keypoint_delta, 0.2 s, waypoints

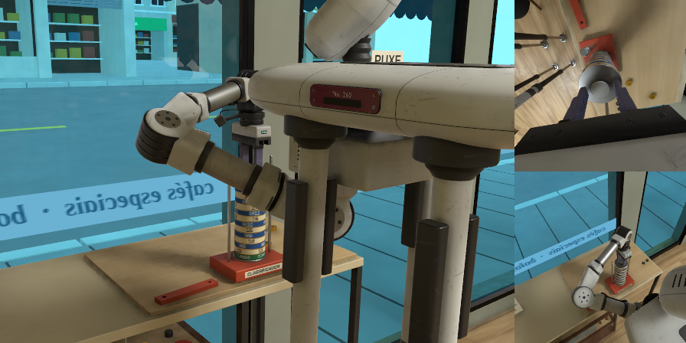R -13 298 1385, 0 100 -1, -58 1 81, 47. Base. Camera 583, 0 21 98, 100 -1 0

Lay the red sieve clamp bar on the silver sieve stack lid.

R501482492498500501498499501 B500500500
